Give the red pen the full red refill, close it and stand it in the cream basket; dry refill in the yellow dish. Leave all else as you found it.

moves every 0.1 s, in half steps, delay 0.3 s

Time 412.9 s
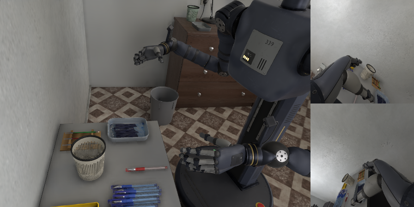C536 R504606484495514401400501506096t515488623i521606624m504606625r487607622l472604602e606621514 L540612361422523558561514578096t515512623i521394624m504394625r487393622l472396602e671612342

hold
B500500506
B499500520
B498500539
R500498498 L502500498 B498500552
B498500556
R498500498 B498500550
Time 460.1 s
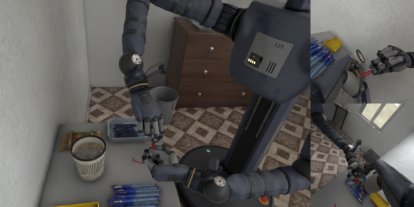C536 R510615369512598485535481408017t515531625i523563625m507562625r490540566l478539559e494531463 L510627369452492588588492547000t518466607i519445608m506456564r490458558l479459552e632630356

R500500500508558491500e520464467
R500500500510574490500e520472461
R500500498511594486500e511492461
R502502498513606484500e496526467
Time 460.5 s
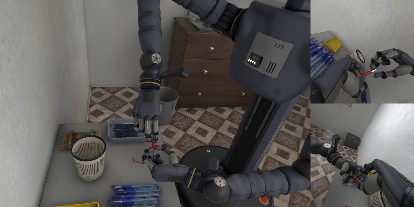C536 R510615369512598483480486403017t515531625i523563625m507562625r490540566l478539559e500517459 L510627369452492587588492547000t518466607i519445608m506456564r490458558l479459552e632630356

R504502501514608482500e481560472
R504502501514606482500e483570460
R500500500514606482500
R501500496514606482500
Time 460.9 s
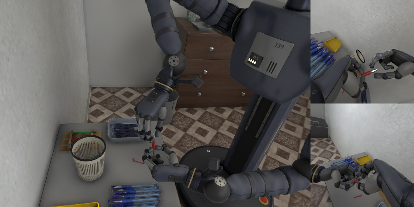C536 R510615369511598483420499439017t515531625i523563625m507562625r490540566l478539559e501517451 L510627369452492587588492547000t518465606i519445608m506456564r490458558l479459552e632630356

R503498493513608484500
R501498494511608484500e513546441
R499500496512604482500
R498502498509586485500
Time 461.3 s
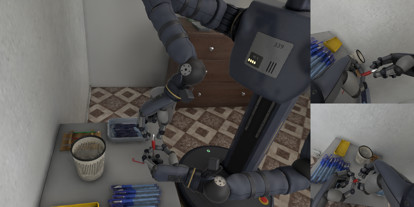C536 R510615370511598484402514516017t515531625i523563625m507562625r490540566l478539559e501527441 L510627369452492587588492547000t518465606i519445608m506456564r490458558l479459552e632630356

R501500496506560491500
R500498498503532494500
R500500500
hold
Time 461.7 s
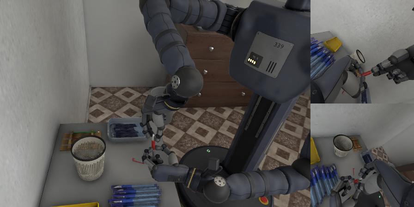C536 R510615369511598484438519576017t515531625i523563625m507562625r490540566l478539559e503536430 L510627369452492587588492547000t518465606i519445608m506456564r490458558l479459552e632629356

hold
Rt500504500i500496500m500496500
Rt500506500i500495500m500495500
Rt500506500i500494500m500494500
Rt500506500i500494500m500494500
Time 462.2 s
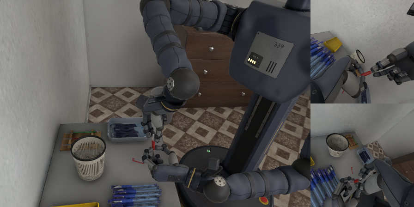C536 R510615369511598484445520581017t515531625i523563625m507562625r490540566l478539559e504538429 L510627369452492587588492547000t518465606i519445608m506456564r490458558l479459552e632629356

Rt500505500i500494500m500494500
Rt500506500i500494500m500494500
Rt501505498i500498499m499498499
Rt501508497i499498498m499498498r500500497l501500498
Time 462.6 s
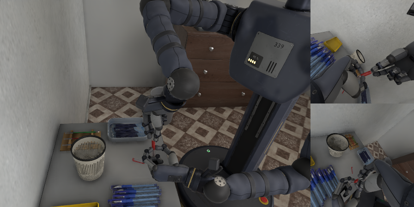C536 R510615369511598484445520581004t515537625i523557626m507556626r490540566l478539559e504538429 L510627369452492587588492547000t518465606i519445608m506456564r490458558l479459552e632629356

R500500500500498500500
R500500500497478504500t501508498i499494499m500496499r500500497l501500497
R500500500494452509500t500506499r500500497
R502500502492424513500r500501498l500500498e491474529
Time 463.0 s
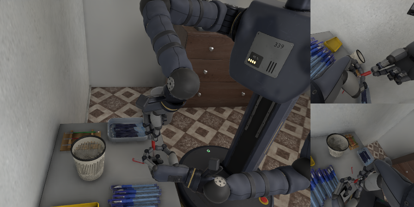C536 R510615369511598484445520581000t515539625i524555626m506553626r490540565l479539559e504537429 L510627369452492587588492547000t518465606i519445608m506456564r490458558l479459552e632629356

R502500502489404516500i499495498l500501498
R502500502488396518500t501508497m500496498r500501499e481472556
R500500502488394518500t501509497r500501499
R500500502489394516500r500501499l500500499e478484575
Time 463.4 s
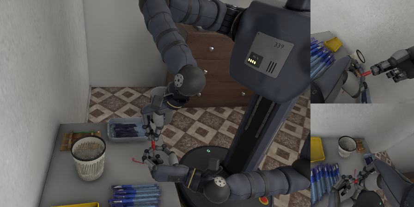C536 R510615369511598484420518557000t514539625i524553626m506552626r490540561l479540556e502534432 L510627369452492587588492547000t518465606i519445608m506456564r490458558l479459552e632630356

R500500502487394516500
R500500502487394516500r500500499e479500590
R500500502487394516500
R500500502487394516500e490512577
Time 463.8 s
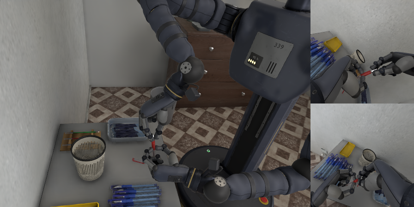C536 R510615369511598485402508480000t514539625i524553626m506552626r490542560l479540554e498530446 L510627369452492587588492547000t518465606i519445608m506456564r490458558l479459552e632630356

R498500502487398516500
R496500499490422512500e509466508
R496498497493452507500
R498500498495468505500
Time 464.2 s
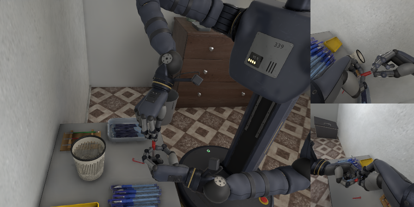C536 R511615369511598485447493415000t514539625i525553626m506552626r490542559l478540554e494530464 L510627369452492587588492547000t518465606i519445608m506456564r490458558l479459552e632630356

R498500500495470505500
R498500502497470504500
R498500500497470504500
R498498498495464505500e505494485
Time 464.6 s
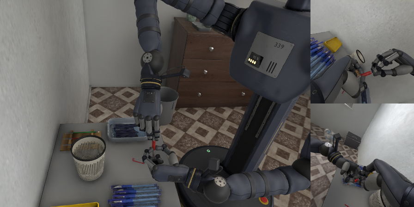C536 R511615369511598484490485402000t515539625i525553626m506552626r490542559l478540554e497523464 L510627369452492587588492547000t517465606i519445608m506456564r490458558l479459552e632630356

R498498498492436511500e496514487
R498500500489410514500e490536480
R500500500489396516500e484558479
R500502500488392518500e480580476
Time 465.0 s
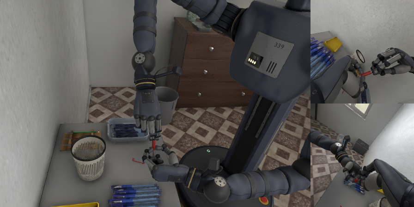C536 R510615369511598483515482403000t515539625i525553626m506552626r490542559l478540554e499518458 L510627369452492587588492547000t518465606i519445608m506456564r490458558l479459552e632630356

R498502502488392518500e487582463
R496500501488394518500
R498500498488394518500
R503498496489396516500
